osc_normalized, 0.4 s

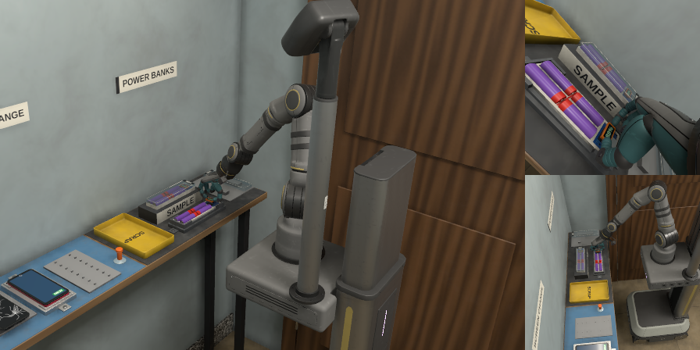R 448 -94 38, -1 0 -100, 100 0 -1, 14, tips 14 21 91, 15 57 92, 6 37 55. Base. Camera -626 1266 953, 49 -76 -43, -83 -56 5

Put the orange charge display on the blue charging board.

[0.006, -0.009, -0.015, -0.002, -0.029, -0.004, 1.00, 0.000, 0.000, 0.000, 0.000, 0.000, 0.000, 0.000, 0.000, 0.000, 0.000, 0.000, 0.000]
